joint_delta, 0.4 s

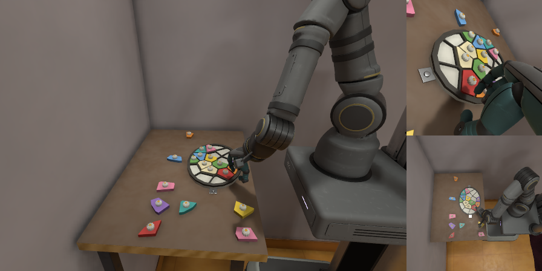R joints 31 17 59 145 108 -55 -33, 339 25 902, 0 0 -100, 48 -88 0, 17, tips 14 19 91, 14 60 92, 5 37 62. Torso joints 578. Base. Camera 383 513 1289, 9 -88 -47, -99 -10 -1

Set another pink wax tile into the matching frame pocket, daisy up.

R295609522436455408521501t499499500i500500500m500500500 B500500500
